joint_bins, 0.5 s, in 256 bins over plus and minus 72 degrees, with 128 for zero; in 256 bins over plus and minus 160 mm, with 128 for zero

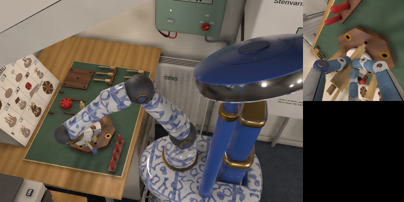R joints -19 23 3 106 -33 74 17, 447 17 923, -9 -58 -81, 92 26 -28, 8, tips 0 -15 145, 5 3 142, -13 7 146. Torso joints 448. Base. Camera 52 721 2062, 12 -63 -77, -98 -19 0

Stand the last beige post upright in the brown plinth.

128 129 128 129 128 126 130 0 128 128 128 128 128 128 128 128 128 128 128 128 128
